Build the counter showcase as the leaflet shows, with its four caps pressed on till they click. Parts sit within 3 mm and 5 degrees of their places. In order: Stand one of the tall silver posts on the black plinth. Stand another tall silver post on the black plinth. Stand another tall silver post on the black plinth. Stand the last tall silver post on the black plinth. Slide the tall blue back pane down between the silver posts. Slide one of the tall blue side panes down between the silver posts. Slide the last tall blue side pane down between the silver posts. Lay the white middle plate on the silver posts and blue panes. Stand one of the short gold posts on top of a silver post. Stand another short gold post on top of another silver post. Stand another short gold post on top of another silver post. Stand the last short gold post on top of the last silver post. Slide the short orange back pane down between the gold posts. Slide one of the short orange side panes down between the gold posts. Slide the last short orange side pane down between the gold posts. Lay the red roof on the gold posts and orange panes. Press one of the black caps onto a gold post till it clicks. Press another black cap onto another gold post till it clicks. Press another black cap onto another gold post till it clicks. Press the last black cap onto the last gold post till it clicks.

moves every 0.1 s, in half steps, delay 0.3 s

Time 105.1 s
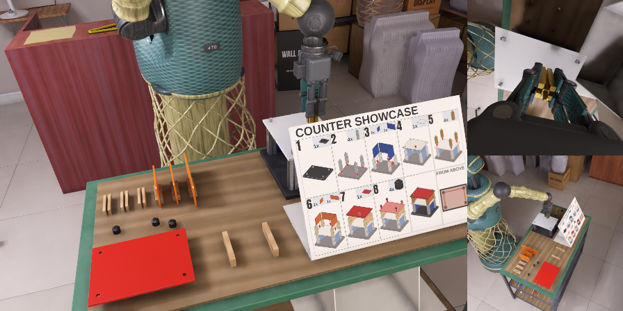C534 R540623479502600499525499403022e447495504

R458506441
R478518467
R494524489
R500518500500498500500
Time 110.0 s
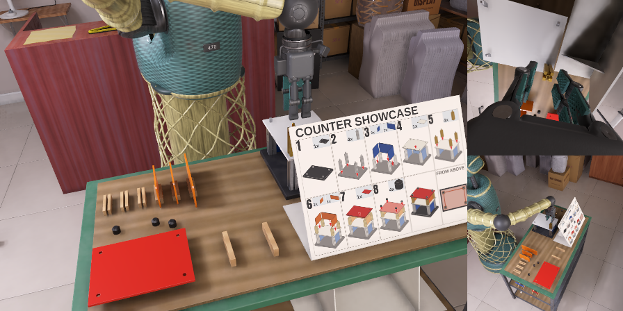C534 R529610462502600499515499401039e413525474

R537522541500534500500e545492510
R539526542500534500500e547496509
R539530542500534500500e548494513
R539530544500534500500e550494515
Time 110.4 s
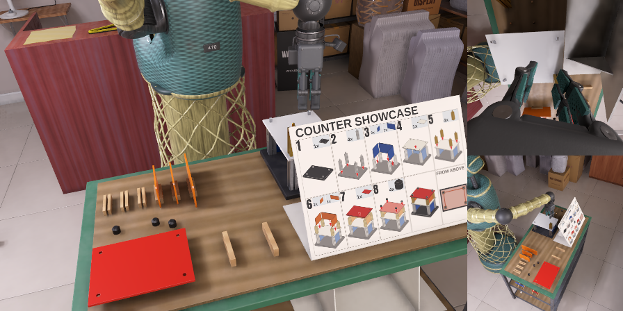C534 R538611471501600499488499401039e423520478

R539532544500536500500e552496516
R539532542500536500500e552494516
R539532542500534500500e554494518
R537532541500534500500e553496520
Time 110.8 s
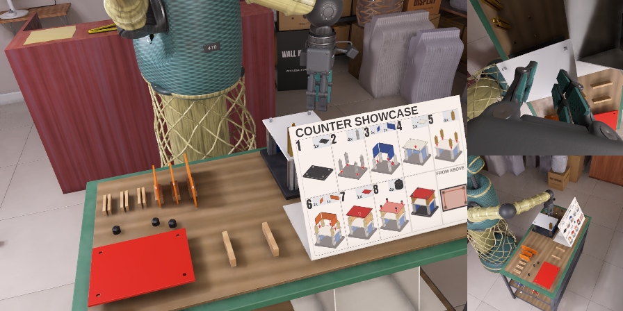C534 R545616480501600499465499406039e434519481

R539532544500536500500e553498522
R539532544500536500500e555498524
R539532542500534500500e556498525
R539532542500534500500e554498526
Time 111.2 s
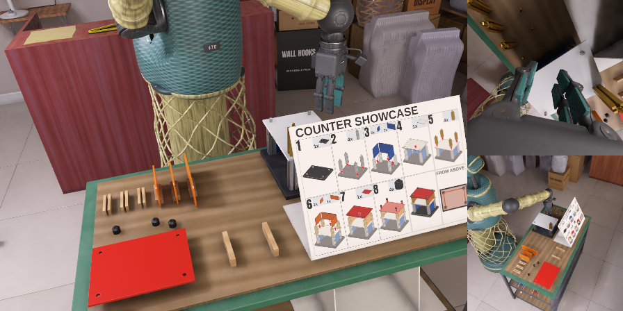C534 R555624490501600499439499421039e446518485

R539532542498536500500e556500529
R539534544498536500500
R537536543500534498500
R537540541500534498500
